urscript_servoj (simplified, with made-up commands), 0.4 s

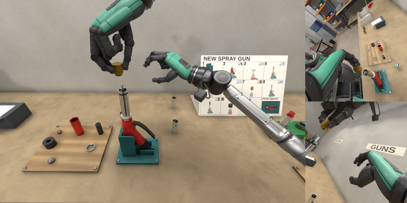R joints 66 35 -44 91 123 -25 -59, 647 2 1011, 42 77 -49, 25 43 87, 45, tips 15 17 124, 23 77 125, 6 77 125, -10 40 66, -22 39 59. L joints 160 -5 -140 65 141 -115 143, 507 84 1090, 0 0 -100, 33 -94 0, 17, tips 15 -29 125, 24 -61 126, 6 -62 125, -10 -43 56, -22 -41 51. Torso joints 154. Base. Head 0 22. Camera 202 -1 1208, 81 0 -59, 0 -100 0
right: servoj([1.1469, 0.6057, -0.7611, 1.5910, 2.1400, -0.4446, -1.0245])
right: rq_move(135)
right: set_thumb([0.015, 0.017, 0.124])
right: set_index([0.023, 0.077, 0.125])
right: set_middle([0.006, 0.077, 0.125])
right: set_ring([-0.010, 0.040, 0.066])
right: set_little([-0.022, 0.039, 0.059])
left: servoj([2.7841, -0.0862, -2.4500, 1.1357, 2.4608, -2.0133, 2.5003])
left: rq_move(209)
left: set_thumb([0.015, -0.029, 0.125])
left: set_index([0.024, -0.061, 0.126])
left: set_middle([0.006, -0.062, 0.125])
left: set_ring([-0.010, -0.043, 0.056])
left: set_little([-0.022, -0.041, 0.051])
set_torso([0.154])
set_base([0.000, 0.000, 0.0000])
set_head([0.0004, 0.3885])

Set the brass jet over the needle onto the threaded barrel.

right: servoj([1.1432, 0.6052, -0.7588, 1.5902, 2.1417, -0.4460, -1.0283])
right: rq_move(134)
right: set_index([0.024, 0.077, 0.125])
right: set_little([-0.021, 0.039, 0.060])
left: servoj([2.7441, -0.0724, -2.4049, 1.1590, 2.4371, -2.0002, 2.5582])
left: rq_move(248)
left: set_thumb([0.017, -0.042, 0.121])
left: set_index([0.022, -0.053, 0.123])
left: set_middle([0.006, -0.057, 0.123])
left: set_ring([-0.010, -0.043, 0.055])
left: set_little([-0.022, -0.042, 0.051])
